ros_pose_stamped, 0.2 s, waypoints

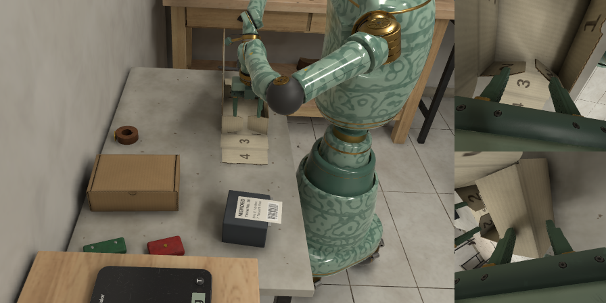R 379 -82 83, 0 56 -83, 0 -83 -56, 51. L 391 127 79, 0 0 -100, -100 -2 0, 66. Base. Camera 475 1361 911, -2 -78 -63, -100 -1 5
right_pose: {position: {x: 0.3791, y: -0.0821, z: 0.0825}, orientation: {x: -0.956, y: -0.001, z: 0.000, w: 0.295}}
right_gripper: {position: 0.0510}
left_pose: {position: {x: 0.3911, y: 0.1275, z: 0.0792}, orientation: {x: -0.714, y: 0.700, z: -0.002, w: 0.001}}
left_gripper: {position: 0.0656}
base: {forward: 0.0000, left: 0.0000, turn_left: 0.000}

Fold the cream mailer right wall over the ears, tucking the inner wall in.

right_pose: {position: {x: 0.3817, y: -0.0703, z: 0.0785}, orientation: {x: -0.980, y: 0.001, z: -0.012, w: 0.197}}
right_gripper: {position: 0.0535}
left_pose: {position: {x: 0.3927, y: 0.1305, z: 0.0684}, orientation: {x: -0.715, y: 0.699, z: 0.003, w: 0.001}}
left_gripper: {position: 0.0670}
base: {forward: -0.0001, left: 0.0000, turn_left: 0.000}
